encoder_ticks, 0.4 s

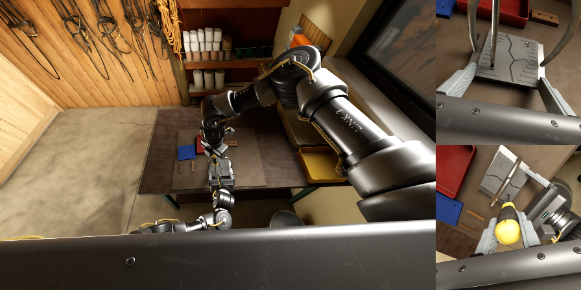R joints 92 -5 -124 88 -56 3 46, 474 -4 202, 0 0 -100, -67 -74 0, 32. L joints 11 -7 -78 62 61 -37 -154, 458 -34 34, 82 1 -57, 1 -100 0, 101. Torso joints 934. Base. Head -2 55. Camera 120 -3 819, 57 -2 -82, -4 -100 0
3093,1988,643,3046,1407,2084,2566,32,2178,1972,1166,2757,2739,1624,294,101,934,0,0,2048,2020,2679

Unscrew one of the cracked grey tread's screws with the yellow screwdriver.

3117,1972,593,3060,1460,2097,1965,0,2178,1972,1164,2759,2744,1624,292,91,932,0,0,2048,2019,2679
